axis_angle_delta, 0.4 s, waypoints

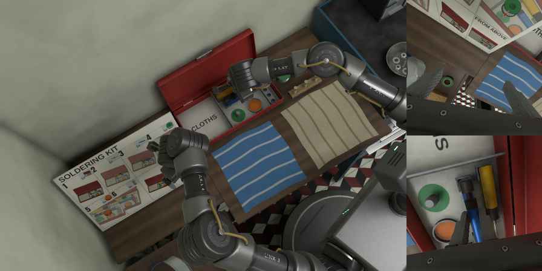R 670 -79 44, 16 -5 -99, 94 -31 17, 19. L 568 280 224, 0 0 -100, 0 -100 0, 110. Base. Camera 205 370 1428, 31 -16 -94, -74 -66 -13

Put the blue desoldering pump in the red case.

right position: 0.0 0.0 -1.0; gripper: 1.3
left position: 0.0 0.0 0.0; rotation: 0.12 -0.99 0.01 0.1
base: 0.0 0.0 0.0
